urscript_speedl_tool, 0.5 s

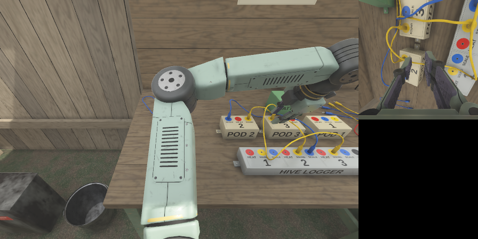R 347 342 430, 0 91 42, 10 42 -90, 27. Base. Head 0 40. Camera 501, 0 64 77, 100 0 0

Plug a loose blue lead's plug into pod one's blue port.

speedl(in_tool([0.000, 0.000, 0.000, 0.00, 0.00, 0.00]), a=5)
rq_move(199)
set_base([0.039, -0.126, 0.005])
set_head([0.00, 0.00])
